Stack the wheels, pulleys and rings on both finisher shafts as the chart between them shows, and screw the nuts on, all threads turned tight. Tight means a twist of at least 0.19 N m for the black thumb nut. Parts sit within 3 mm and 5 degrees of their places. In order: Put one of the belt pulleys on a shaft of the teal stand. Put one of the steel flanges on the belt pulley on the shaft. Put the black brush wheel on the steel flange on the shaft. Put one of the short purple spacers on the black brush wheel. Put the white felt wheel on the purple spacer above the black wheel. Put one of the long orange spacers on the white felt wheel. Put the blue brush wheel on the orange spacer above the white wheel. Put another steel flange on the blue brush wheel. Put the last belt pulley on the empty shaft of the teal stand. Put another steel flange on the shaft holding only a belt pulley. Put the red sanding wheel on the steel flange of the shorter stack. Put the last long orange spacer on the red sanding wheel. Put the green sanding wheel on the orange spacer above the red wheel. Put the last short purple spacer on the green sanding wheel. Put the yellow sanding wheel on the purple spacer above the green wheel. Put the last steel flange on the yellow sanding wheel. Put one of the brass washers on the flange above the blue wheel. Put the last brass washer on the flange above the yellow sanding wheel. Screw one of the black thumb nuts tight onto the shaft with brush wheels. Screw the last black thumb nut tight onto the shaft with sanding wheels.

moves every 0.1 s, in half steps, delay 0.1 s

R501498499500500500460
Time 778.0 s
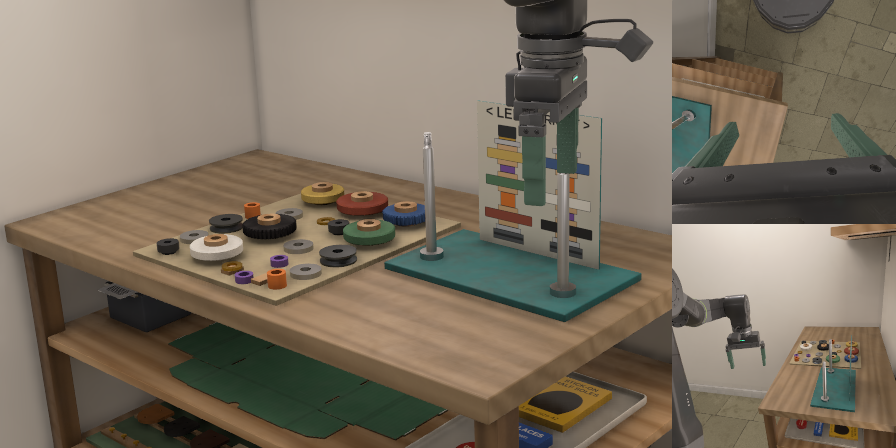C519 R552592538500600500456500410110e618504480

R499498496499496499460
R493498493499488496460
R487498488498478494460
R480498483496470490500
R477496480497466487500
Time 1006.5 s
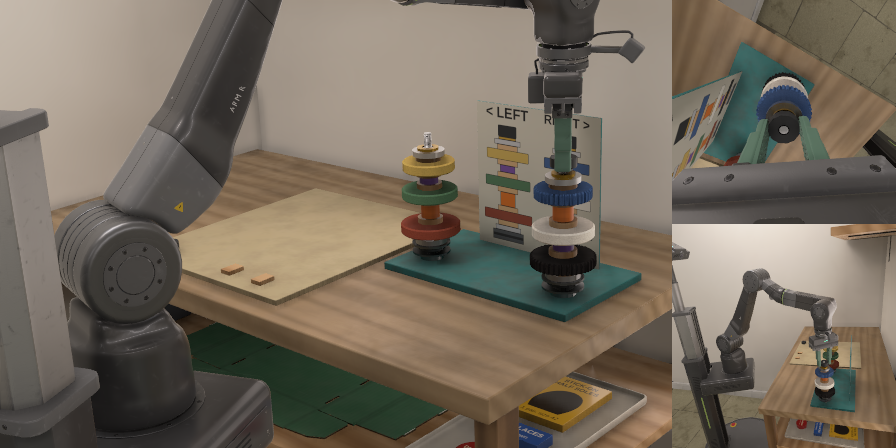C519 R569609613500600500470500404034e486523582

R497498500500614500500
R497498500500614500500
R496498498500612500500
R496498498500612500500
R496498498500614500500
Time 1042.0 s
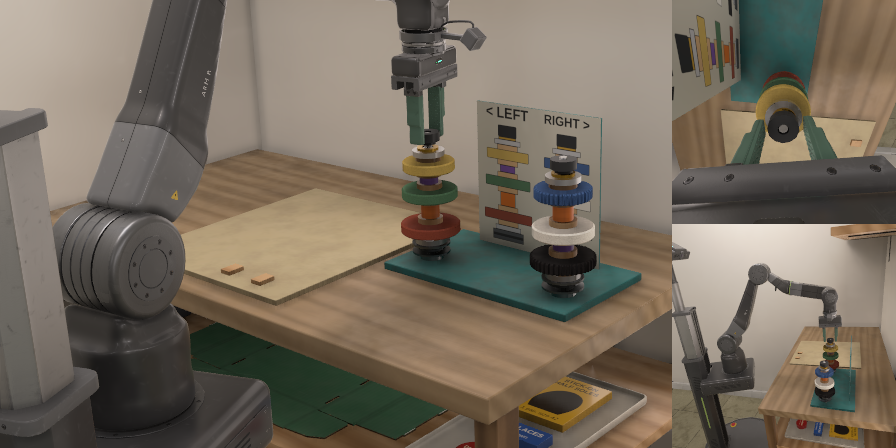C519 R527608656499600500452500412045e465518595

R499498499501388499500
R499498499501388499500
R499498499500390500480
R497498500499410499500
R499500499501438499500
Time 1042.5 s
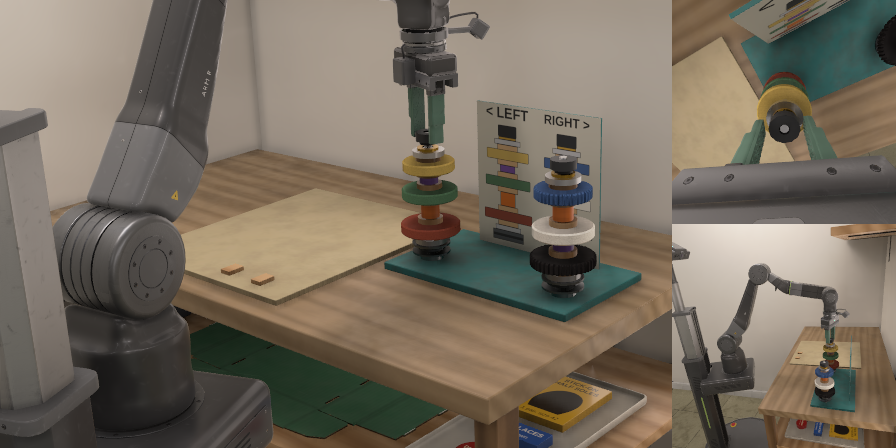C519 R527608656499600500549500413045e465518595

R497498497501488499500
R497500500500536500500
R497500500501576501500
R497500500500602500500
R497500500500612500500
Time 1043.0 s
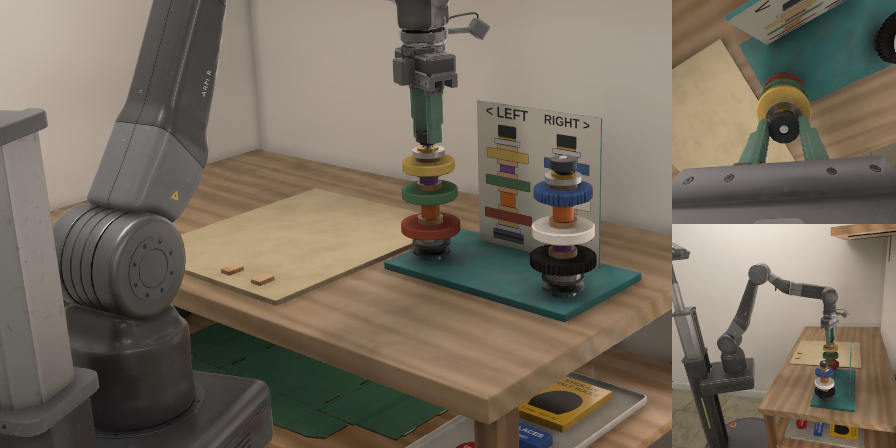C519 R528608656500600500530500405034e465518595

R497500500501612501500
R497500500501614501500
R497500500500614500500
R497500500500614500500
R497500500501614499500
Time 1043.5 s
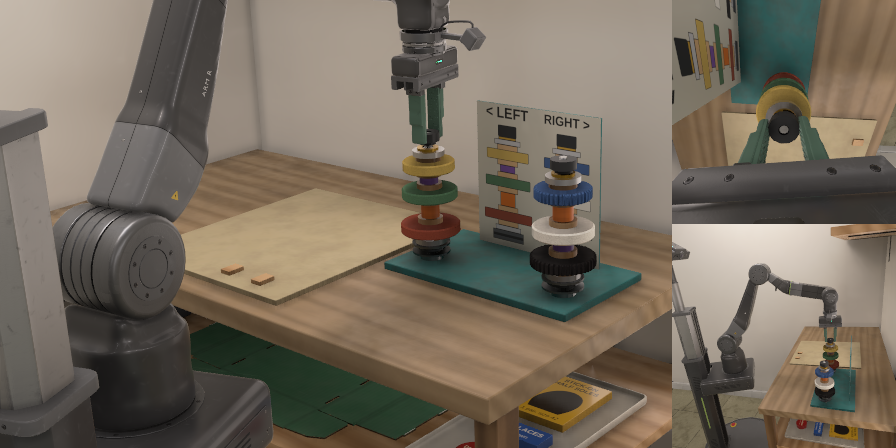C519 R528608656500600499433499426034e465518596

R497500500501614499500
R497500500501612499500
R497500500501612499500
R497500500501614499500
R497498500501614499500
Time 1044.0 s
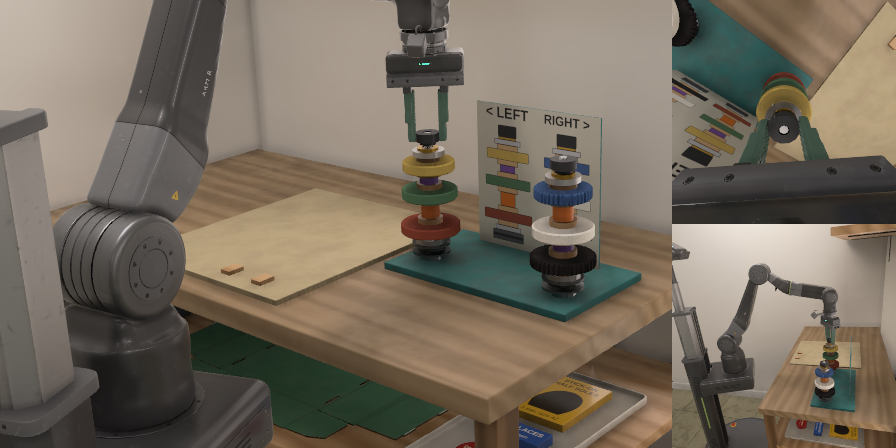C519 R527608656500600500402500520034e465518596

R497498500501614499500
R497498500501614499500
R497498500500614500500
R497498500500612500500
R497498500500612500500
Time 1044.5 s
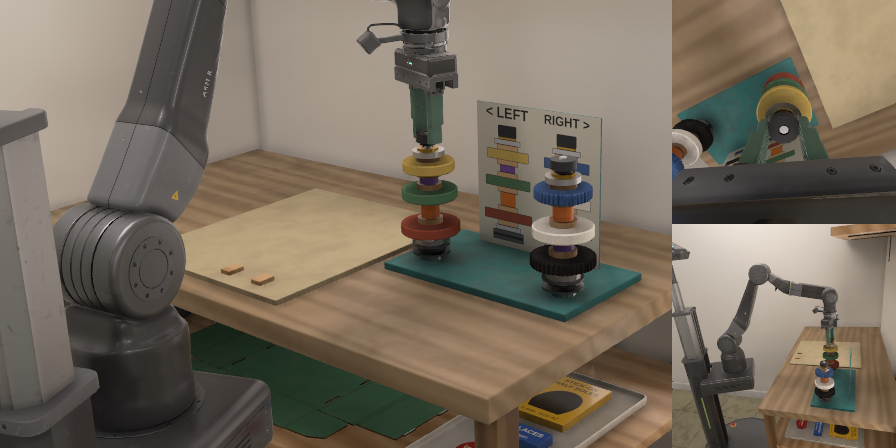C519 R527608656500600500469500595034e465518596

R497498500500614500500
R497498500500614500500
R497498500500614500500
R497498500500614500500
R497498500500614500500
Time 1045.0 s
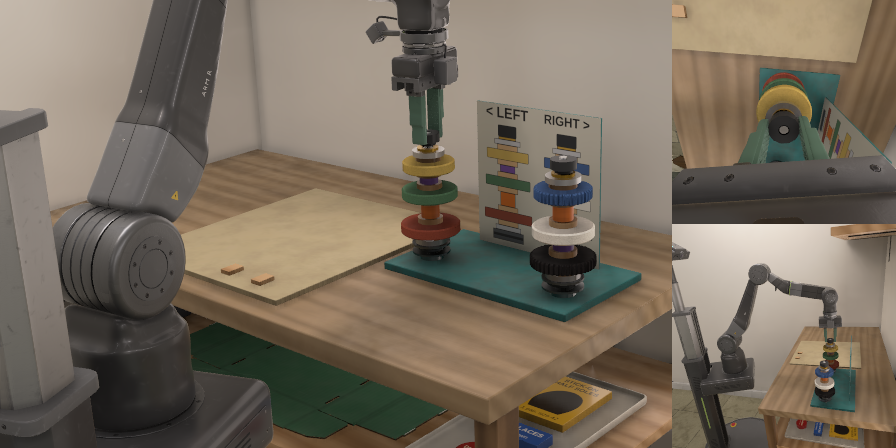C519 R528608656500600500566500575034e465518596

R497498500500612500500
R497498500500612500500
R497498500500610500510
R497498500500592500500
R497498500500566500500
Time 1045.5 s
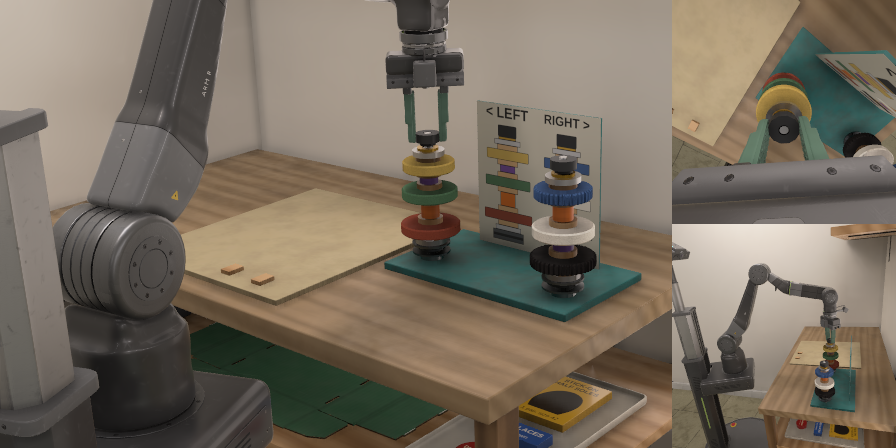C519 R528609656500600500599500484034e465518596

R497498500501536501500
hold
R497498497
hold
hold
